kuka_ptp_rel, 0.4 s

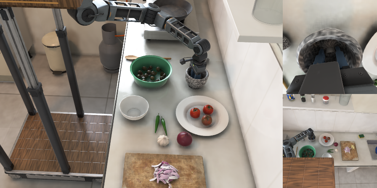R joints -38 73 94 83 107 84 117, 902 -25 46, 0 0 -100, 28 -96 0, 35. Torso joints 382. Camera 635 -1169 1091, -2 69 -72, 100 5 1

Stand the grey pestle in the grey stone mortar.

PTP_REL {A1 -1.32, A2 5.64, A3 -3.95, A4 1.71, A5 -5.71, A6 4.92, A7 -1.43}
GRIP(44.1)
